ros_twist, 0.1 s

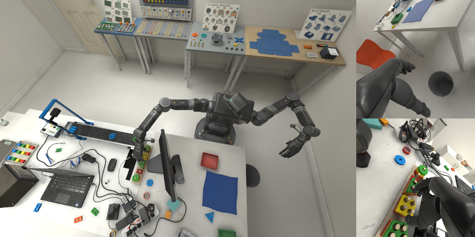R 624 -585 77, 0 0 -100, 100 5 0, 56, tips 15 11 124, 24 82 125, 6 83 125, -10 41 60, -22 40 55. L 248 471 73, 0 0 -100, -91 42 0, 96, tips 15 12 123, 21 -106 124, 4 -106 125, -13 -107 122, -28 -104 102. Base. Camera 768 -208 1163, -44 -17 -88, -30 95 -3

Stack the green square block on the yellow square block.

right_twist: {linear: {x: -0.104, y: -0.099, z: 0.113}, angular: {x: 0.00, y: -0.01, z: -0.39}}
right_gripper: {position: 0.056}
right_thumb: {thumb_x: 0.000, thumb_y: 0.000, thumb_z: 0.000}
right_index: {index_x: 0.000, index_y: 0.000, index_z: 0.000}
right_middle: {middle_x: 0.000, middle_y: 0.000, middle_z: 0.000}
right_ring: {ring_x: 0.000, ring_y: -0.007, ring_z: 0.011}
right_little: {little_x: 0.012, little_y: -0.018, little_z: 0.021}
left_twist: {linear: {x: 0.000, y: 0.000, z: 0.000}, angular: {x: 0.00, y: 0.00, z: 0.00}}
left_gripper: {position: 0.096}
left_thumb: {thumb_x: 0.000, thumb_y: 0.000, thumb_z: 0.000}
left_index: {index_x: 0.000, index_y: 0.000, index_z: 0.000}
left_middle: {middle_x: 0.000, middle_y: 0.000, middle_z: 0.000}
left_ring: {ring_x: 0.000, ring_y: 0.000, ring_z: 0.000}
left_little: {little_x: 0.000, little_y: 0.000, little_z: 0.000}
cmd_vel: {linear: {x: 0.000, y: 0.000}, angular: {z: 0.00}}
